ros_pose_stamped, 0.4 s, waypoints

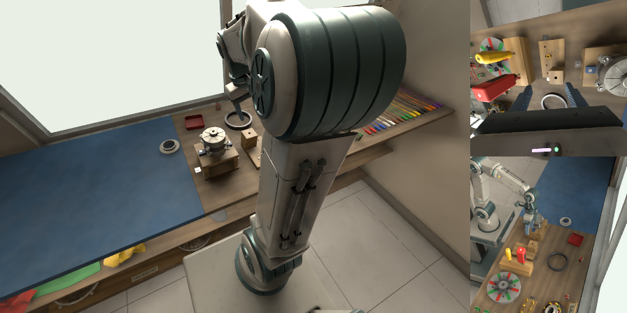R 443 -141 205, -1 -28 -96, 0 96 -28, 68. Camera -6 119 576, 59 -26 -76, -41 -91 0
pose: {position: {x: 0.4427, y: -0.1412, z: 0.2053}, orientation: {x: 0.000, y: -0.990, z: 0.141, w: 0.003}}
gripper: {position: 0.0675}

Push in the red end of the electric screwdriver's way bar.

pose: {position: {x: 0.4565, y: -0.2198, z: 0.1673}, orientation: {x: 0.002, y: -0.982, z: 0.191, w: 0.002}}
